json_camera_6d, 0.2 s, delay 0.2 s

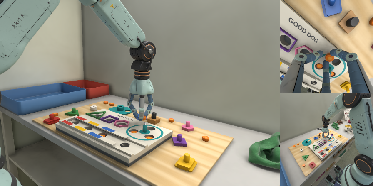R 3 89 798, -3 97 24, 90 13 -42, 24, tips 0 -18 145, 19 9 146, -19 10 146. Base. Camera 1130, 3 -97 -24
{"arm": {"position": [0.003, 0.089, 0.798], "rotation": [0.440, -0.207, 0.874, 0.898, 0.133, -0.420], "gripper": 0.024, "thumb": [0.000, -0.018, 0.145], "index": [0.019, 0.009, 0.146], "middle": [-0.019, 0.010, 0.146]}, "base": [0.000, 0.000, 0.000]}

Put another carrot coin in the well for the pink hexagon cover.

{"arm": {"position": [-0.070, 0.090, 0.792], "rotation": [0.569, -0.174, 0.803, 0.821, 0.167, -0.546], "gripper": 0.021, "thumb": [0.000, -0.018, 0.145], "index": [0.016, 0.009, 0.145], "middle": [-0.015, 0.009, 0.145]}, "base": [0.000, 0.000, 0.000]}
